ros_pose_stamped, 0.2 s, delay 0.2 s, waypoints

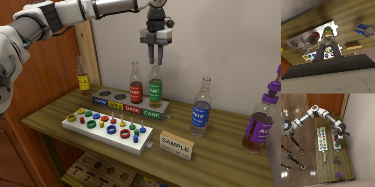R 768 -89 254, 1 0 -100, -12 -99 0, 25. Base. Camera 176 -319 457, 78 40 -48, 44 -90 -4
pose: {position: {x: 0.7679, y: -0.0886, z: 0.2538}, orientation: {x: -0.998, y: 0.063, z: -0.005, w: 0.000}}
gripper: {position: 0.0255}
base: {forward: 0.0000, left: 0.0000, turn_left: 0.000}

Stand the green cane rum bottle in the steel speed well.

pose: {position: {x: 0.7672, y: -0.0891, z: 0.2261}, orientation: {x: -0.998, y: 0.063, z: -0.005, w: 0.000}}
gripper: {position: 0.0000}
base: {forward: 0.0002, left: 0.0001, turn_left: 0.000}
